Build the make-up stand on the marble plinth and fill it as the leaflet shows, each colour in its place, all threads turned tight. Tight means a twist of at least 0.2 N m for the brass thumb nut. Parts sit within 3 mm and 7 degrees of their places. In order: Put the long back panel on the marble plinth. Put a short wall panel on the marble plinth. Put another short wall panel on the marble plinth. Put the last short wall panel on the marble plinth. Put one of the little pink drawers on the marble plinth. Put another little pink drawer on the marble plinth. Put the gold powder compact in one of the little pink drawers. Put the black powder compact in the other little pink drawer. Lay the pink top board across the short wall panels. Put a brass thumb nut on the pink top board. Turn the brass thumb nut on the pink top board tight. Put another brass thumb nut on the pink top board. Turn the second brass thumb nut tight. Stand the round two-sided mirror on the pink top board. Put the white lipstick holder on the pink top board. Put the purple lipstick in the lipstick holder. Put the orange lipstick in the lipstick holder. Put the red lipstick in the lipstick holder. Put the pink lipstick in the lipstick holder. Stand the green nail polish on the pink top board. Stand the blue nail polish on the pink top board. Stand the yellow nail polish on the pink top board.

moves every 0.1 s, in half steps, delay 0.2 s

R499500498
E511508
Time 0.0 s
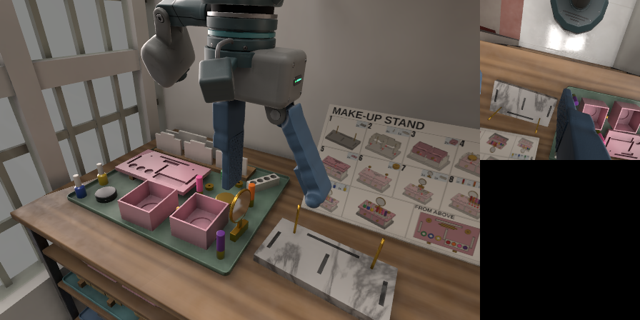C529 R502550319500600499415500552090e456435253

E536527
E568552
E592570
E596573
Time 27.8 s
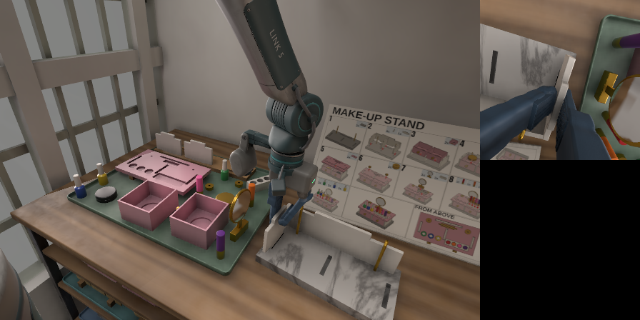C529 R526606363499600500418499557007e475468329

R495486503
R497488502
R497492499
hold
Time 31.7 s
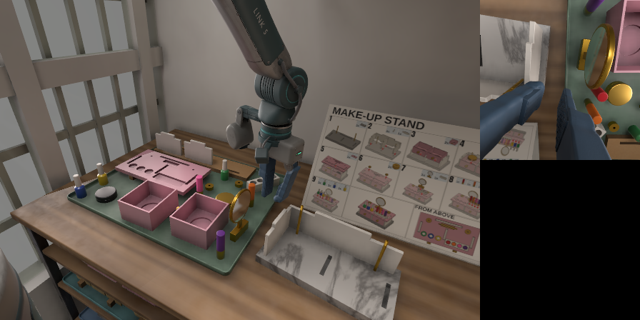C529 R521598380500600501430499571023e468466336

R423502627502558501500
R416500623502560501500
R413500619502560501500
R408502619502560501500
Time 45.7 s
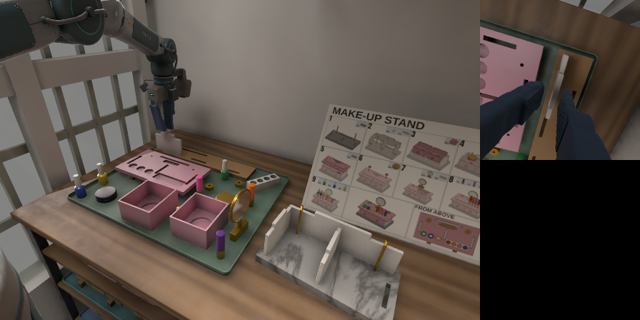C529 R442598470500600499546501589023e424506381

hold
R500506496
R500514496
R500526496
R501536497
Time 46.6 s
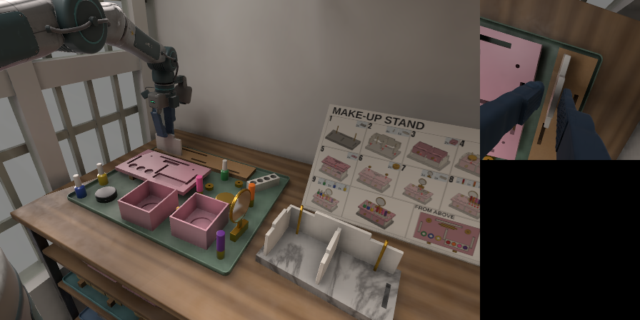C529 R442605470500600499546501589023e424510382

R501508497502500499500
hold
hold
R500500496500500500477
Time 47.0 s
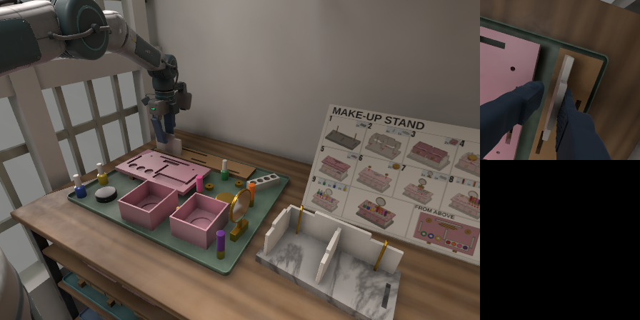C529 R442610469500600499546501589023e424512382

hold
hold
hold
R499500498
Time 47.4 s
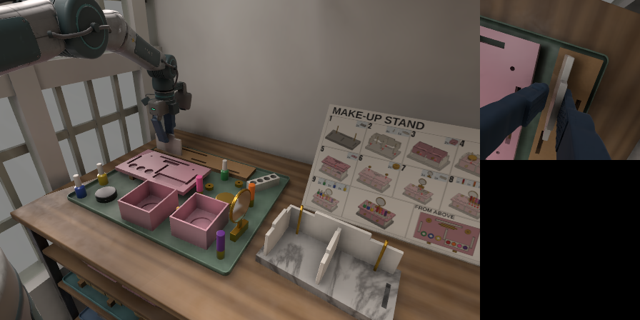C529 R442609469500600499546501589017e424512382

hold
hold
hold
R501488497
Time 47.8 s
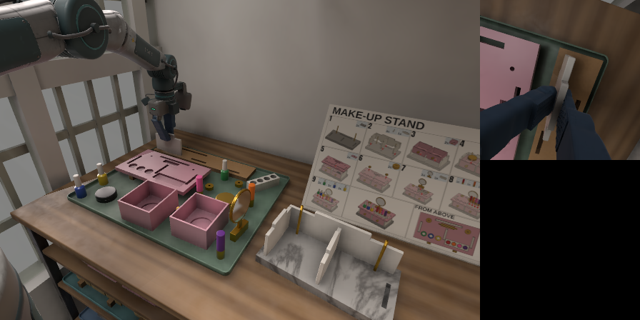C529 R442609469500600499546501589007e424512382

R502472495500498500500
R512454485500496500500
R528446468500492500500
R555452444500484500500
R574462423500476500500
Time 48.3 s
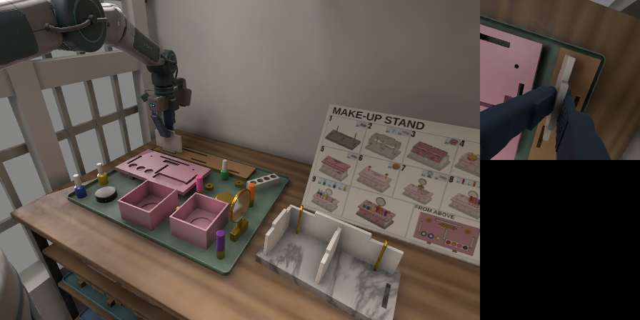C529 R442605468500600499545501589007e424507382

R587472405500472500500
R593474400500472500500
R595476398497472499500
R595474400498472499500
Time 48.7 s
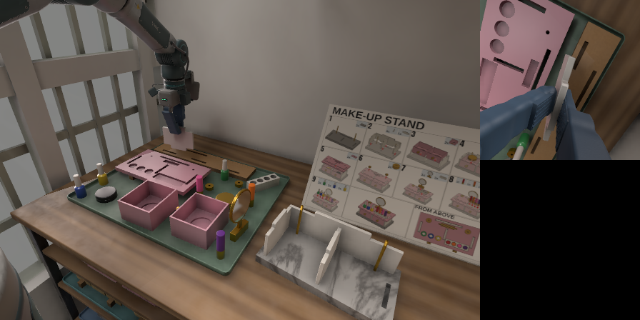C529 R456596455500600500531500595007e431488374

R595472400500470498500
R595472399500470500500
R596472399498470500500
R595472401498472500500
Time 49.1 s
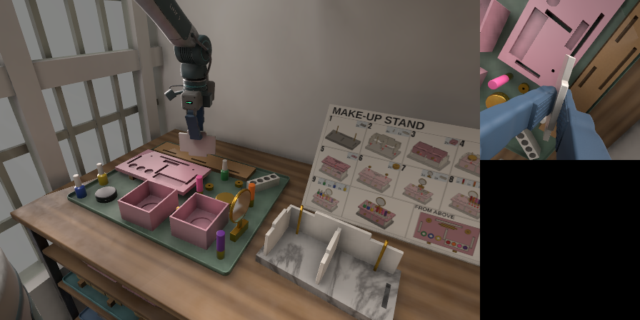C529 R472592437500600500514500599007e441474362

R596470400498472498500
R595470401500472498500
R594472401500470498500
R594472401498470500500
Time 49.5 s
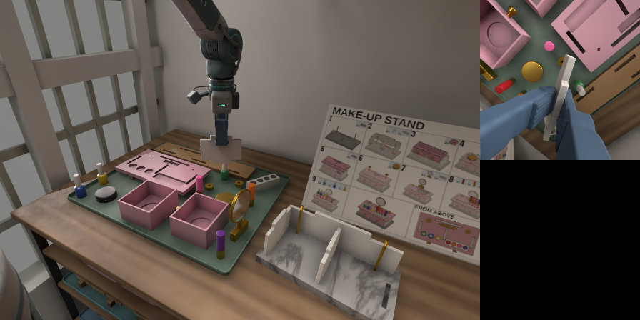C529 R492586417500600501493499600007e450465350

R594472401498470500500
R595474401498472499500
R593474400499472497500
R595474401499470497500
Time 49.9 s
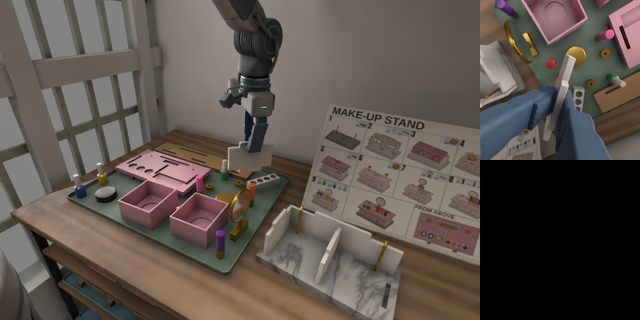C529 R513579394500600501470499595007e458460338

R594476399500470500500
R593480399500470500500
R595482400498470499500
R595486402498470499500
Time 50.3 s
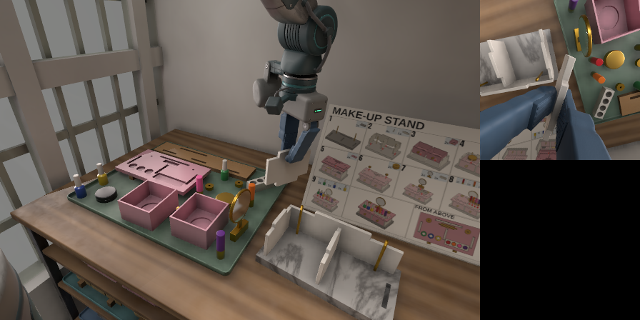C529 R533574374500600501451499587007e467459327

R595492401498472499500
R595500399498472499500
R591516402500472497500
R586536408501472499500
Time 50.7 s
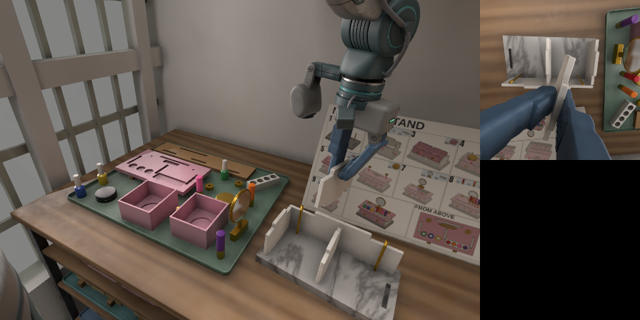C529 R552571354499600501434498575007e476462317

R570566423499476499500
R556590442499482498500
R535610464499490498500
R519614479500494497500
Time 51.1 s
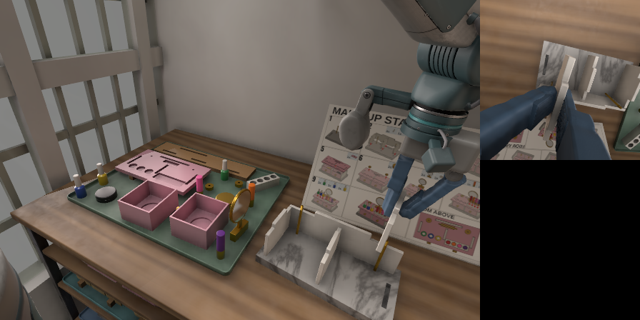C529 R570578335498600502420498561007e488474309

R504596492
R499566498
R496544505
R497528507
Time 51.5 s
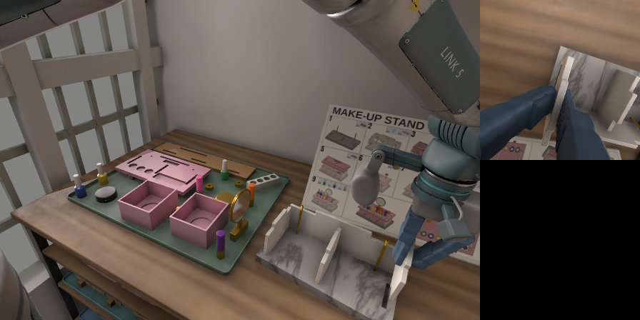C529 R575597329500600502417498556008e495486307

hold
hold
hold
R497496509
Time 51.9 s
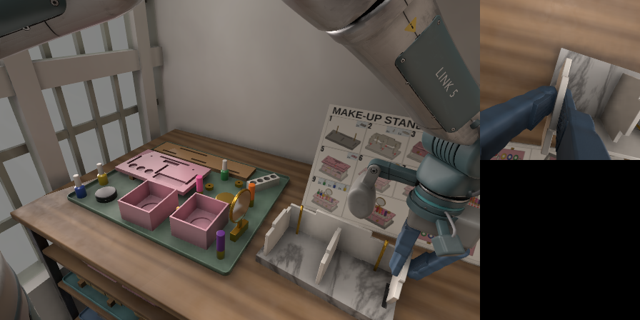C529 R575601329500600503417499556007e496488307

R496478508495500503500
R492450498490500507500
R486436486483500511500
R480458473472500519500
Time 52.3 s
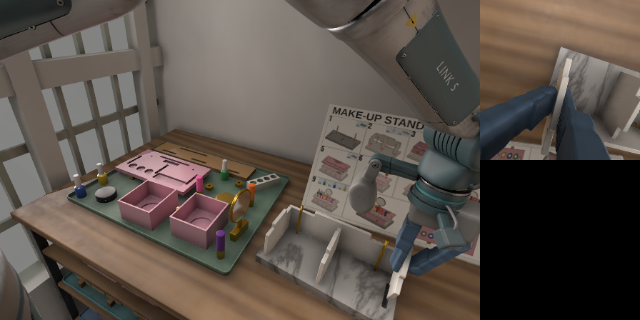C529 R575599330499600501417498556007e496488308

R478500467462500525500
R486534478463502524500
R496542498469500518500
R502544511474500515500
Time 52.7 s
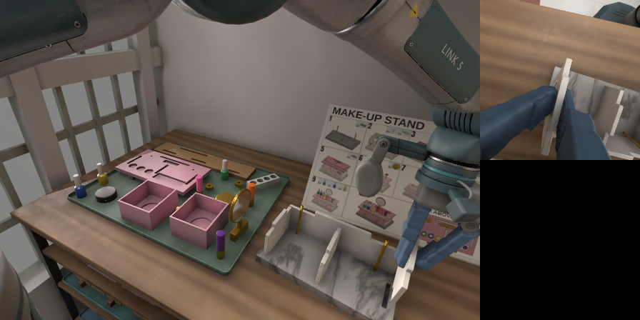C529 R572593324485597481417498556007e497492311

R503538515479500512500
R499528510487500509500
R494514506e493620507
Re494558502
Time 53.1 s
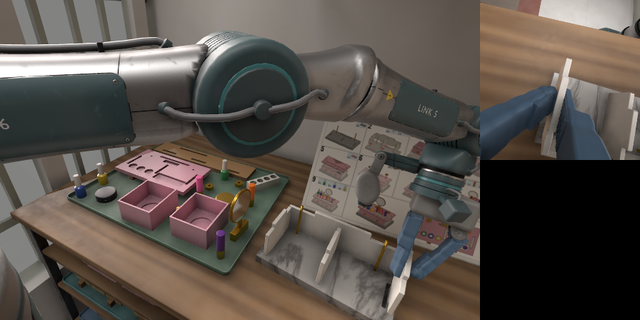C529 R574601326476591466417499556007e501520317

R493500500
hold
hold
hold
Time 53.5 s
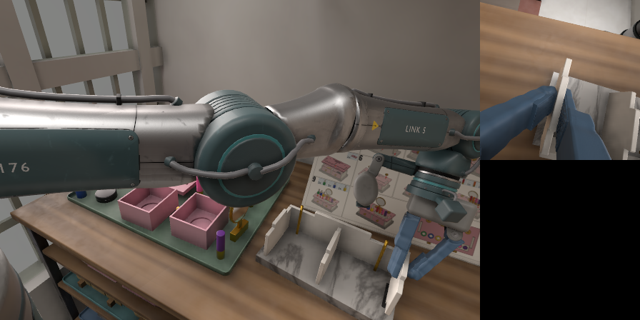C529 R573601326475590465417499556007e501536318

hold
Re497512499
R494500494e502472499
R491502489498502501500e502434496
R493498493
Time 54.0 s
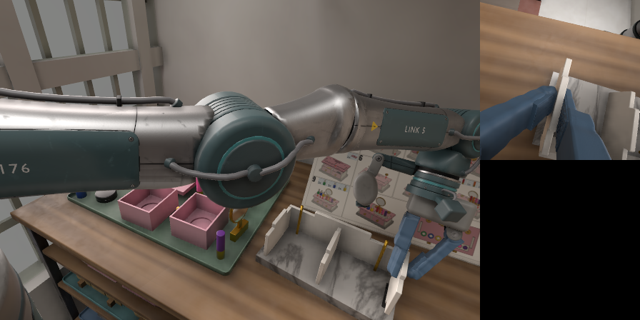C529 R573602326475590465417499556007e501536318

R491506501498500501500e499546503
Re498558504
hold
hold
